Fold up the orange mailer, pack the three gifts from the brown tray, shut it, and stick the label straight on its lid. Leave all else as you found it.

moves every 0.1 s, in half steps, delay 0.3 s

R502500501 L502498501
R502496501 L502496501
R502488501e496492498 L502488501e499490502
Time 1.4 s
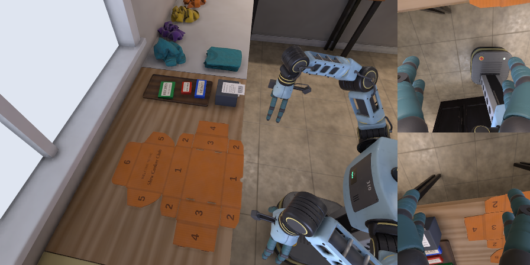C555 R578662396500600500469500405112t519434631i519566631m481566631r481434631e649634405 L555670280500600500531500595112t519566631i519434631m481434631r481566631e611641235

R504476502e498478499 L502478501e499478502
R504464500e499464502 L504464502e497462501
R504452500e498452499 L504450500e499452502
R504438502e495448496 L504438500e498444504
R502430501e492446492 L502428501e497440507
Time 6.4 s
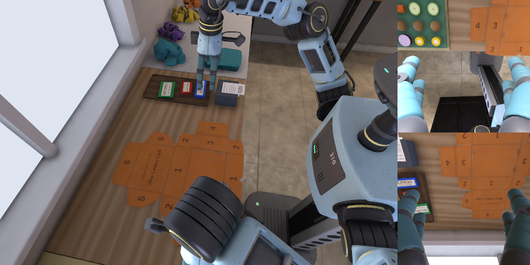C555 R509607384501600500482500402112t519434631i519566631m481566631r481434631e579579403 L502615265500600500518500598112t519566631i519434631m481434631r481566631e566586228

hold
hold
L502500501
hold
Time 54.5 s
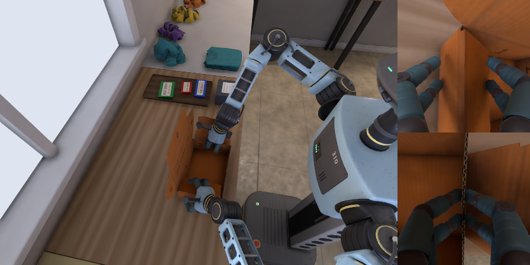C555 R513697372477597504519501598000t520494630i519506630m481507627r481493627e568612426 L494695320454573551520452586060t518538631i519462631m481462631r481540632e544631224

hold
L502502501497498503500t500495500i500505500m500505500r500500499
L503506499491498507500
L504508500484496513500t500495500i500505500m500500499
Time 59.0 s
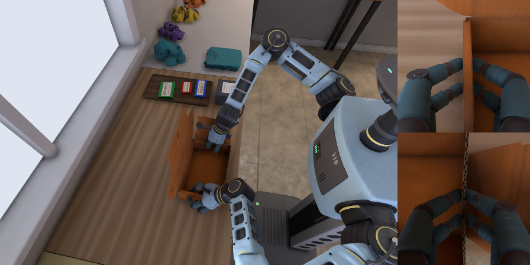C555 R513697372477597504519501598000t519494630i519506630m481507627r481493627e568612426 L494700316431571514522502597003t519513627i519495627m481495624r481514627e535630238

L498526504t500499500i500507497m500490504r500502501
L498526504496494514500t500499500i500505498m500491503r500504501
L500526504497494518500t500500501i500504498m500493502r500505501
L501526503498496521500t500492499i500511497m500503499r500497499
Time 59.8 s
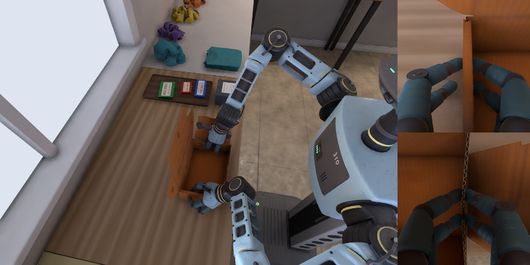C555 R513697372477597504519501598000t520494630i519506630m481507627r481493627e568613426 L495700316430571512521504598005t518515629i519494628m481485628r481518628e535630240

hold
hold
R501502503 L499502502
L499502502498498504500t500491497i500516493m500504499r500494499
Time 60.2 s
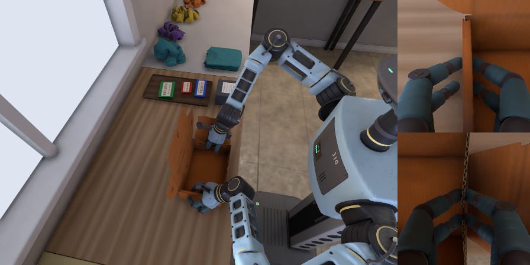C555 R513696372476597504519501598000t520494630i519506630m481507627r481493627e569613426 L495700316432573513522503597005t518514629i519493629m481487627r481517628e535630239

L499502502497498497500t500482491i500528482m500518491r500480491
L498502504496498489500t500473484i500538468m500530480r500468480
L500502504497498497500t500473484i500539467m500525483r500469480
L503504508498498504500i500539466m500522485
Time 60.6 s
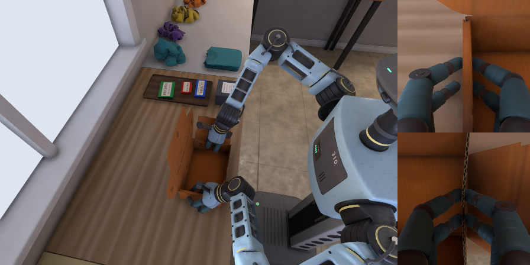C555 R513696372476597504519501598000t520494630i519506630m481507627r481493627e569612426 L495700316431572513522504598004t518514629i519494629m481489627r481516628e535630239

L505504509499498508500
L504504506497500507500i500539467
hold
L503504503497500503500
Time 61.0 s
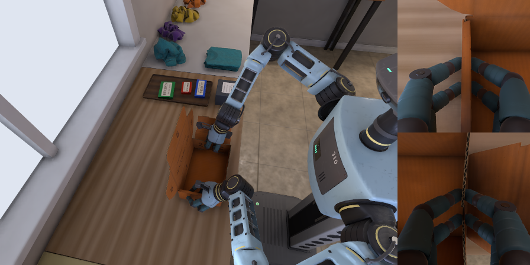C555 R513696372476597504519501598000t520494630i519506630m481507627r481493627e568612426 L494700316432573511521504598002t518512629i519494629m481494625r481513627e535630240

hold
hold
hold
L501504503495496507500t500477487i500537469m500519488r500473483
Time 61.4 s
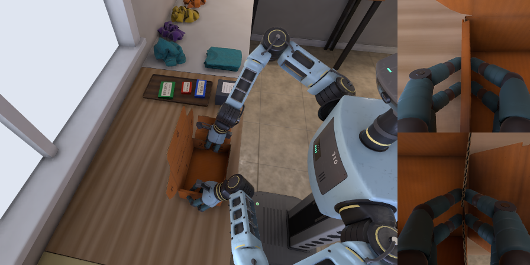C555 R513696372476597504519501598000t520494630i519506630m481507627r481493627e568612426 L495700317432573511521505598002t518512629i519494629m481494625r481513627e534630241

L501504503492492508500t500482491i500531478m500511494r500481490
L501506503492492509500t500486494i500526484m500505498r500488494
L501512503493492510500t500489496i500522487m500501500r500492496
L502518501496494514500t500491497i500519489m500498501r500494498
L502524501498496514500t500492498i500518491m500496502r500496499
L502528501500496515500t500492497i500515493m500497501r500498499
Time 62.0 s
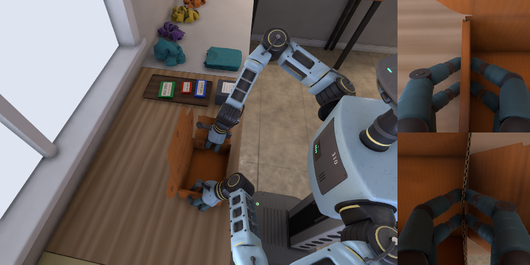C555 R513696372476597504519501598000t520494630i519506630m481507627r481493627e568612426 L495700317431572508519507598003t518513629i519494629m481494625r481514628e534630242

L502530501t501493497i500513494m500497501r500498499
L502530501499498517500i500513494m500497501r500499500
L502528501500498520500t500494498r500499500
L503528499501498524500i500512495m500498501r500501500
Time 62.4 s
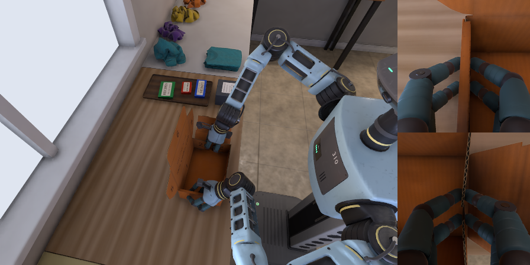C555 R513696372476597504519501598000t520494630i519506630m481507627r481493627e568612426 L495700317430571507518508598004t518514630i519493630m481491627r481515628e533630243

R499500502500500500500 L500502500500500500500m500498500
L500502500
R499500502 L497500501500500504500
L499500502
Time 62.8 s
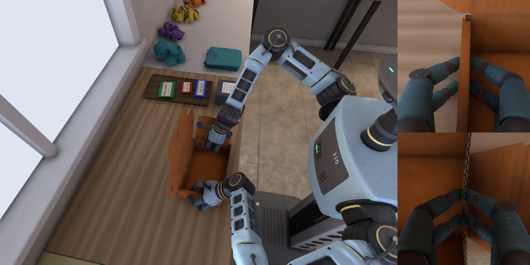C555 R513696372476597504519501598000t520494630i519506630m481507627r481493627e568613426 L495700317429570508518507598005t518514630i519493630m481488628r481516628e533631243

hold
Rt499519490i500470479m500490495r500510495 L502502501t501490496i500519490m500507498r500492498
R501496498t500505498i500492496m500498499r500502499 L502506501501500507500t501480490i500532478m500522489r500478489
R502492501t500498500i500502500m500501500r500499500 L502510501t501473483i500540466m500530480r500469480
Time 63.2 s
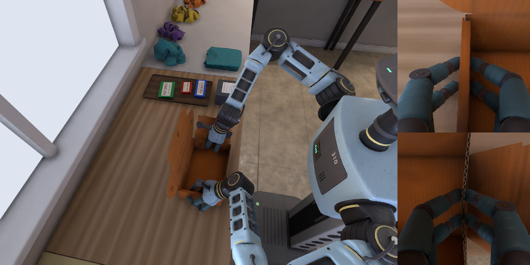C555 R513697373476597504519501598000t520494630i519506630m481507627r481493627e569613426 L495700317431572508518507598005t518514630i519493630m481487627r481516628e533630243

R502482501499500497500t500496500i500504500m500503500r500497500 L503510499501500507500i500540465m500525483r500471481
R501462503495500496500t500491500i500509500m500507501r500493501 Lt500474484r500472482
R501426509490502493500t499478500i500523500m500524503r500477503
R499392517482504497500t499473500i500528500m500530503r500470503
